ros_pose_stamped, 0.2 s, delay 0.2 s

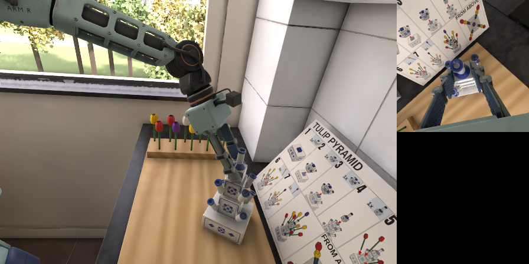R 701 -110 1126, 39 -41 -82, -72 -70 0, 38. Base. Camera 447 -464 1468, 33 80 -51, 94 -34 8
pose: {position: {x: 0.7011, y: -0.1101, z: 1.1260}, orientation: {x: 0.879, y: -0.372, z: 0.273, w: 0.118}}
gripper: {position: 0.0379}
base: {forward: 0.0000, left: 0.0000, turn_left: 0.000}

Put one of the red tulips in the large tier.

pose: {position: {x: 0.7004, y: -0.1095, z: 1.1275}, orientation: {x: 0.879, y: -0.372, z: 0.274, w: 0.118}}
gripper: {position: 0.0516}
